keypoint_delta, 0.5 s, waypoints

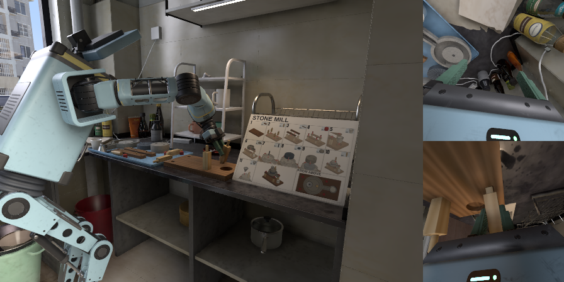R 60 284 1163, 48 80 -36, 59 1 81, 27. L -704 82 1713, 17 91 38, -14 -36 92, 110. Base. Camera 363, 0 19 98, 100 -1 0

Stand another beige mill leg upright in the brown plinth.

R466526526555453493523453449 L500500500
